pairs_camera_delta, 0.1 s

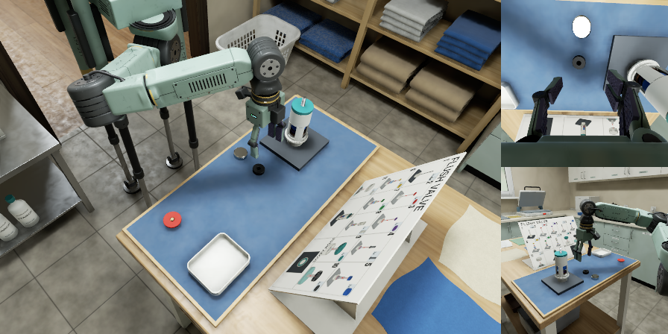R 39 -62 904, 3 65 76, 65 -59 48, 74. Base. Camera 804, 5 -60 -80

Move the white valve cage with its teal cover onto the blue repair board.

position x=+21 y=-41 z=-27 rotation rx=-2.4 ry=+0.2 rz=-4.7 | base forward=+0 left=+0 turn_left=+0.0
